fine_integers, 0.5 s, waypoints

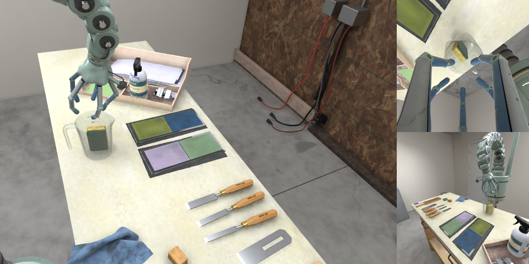R 465 128 201, -22 25 -94, -95 16 27, 73, tips 0 -42 192, 40 -13 192, 25 34 191, -25 34 192, -41 -13 192. Camera 391 -712 792, 39 65 -65, 89 -45 9
46493,12773,20055,19541,-23834,-5278,7267,0,-4242,19168,3988,-1296,19151,2501,3443,19145,-2506,3449,19176,-4051,-1316,19152

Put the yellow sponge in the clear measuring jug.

47616,13031,26795,19946,-24228,75,11004,0,-6107,19171,5786,-1925,19156,3625,4950,19149,-3631,4959,19179,-5832,-1940,19157
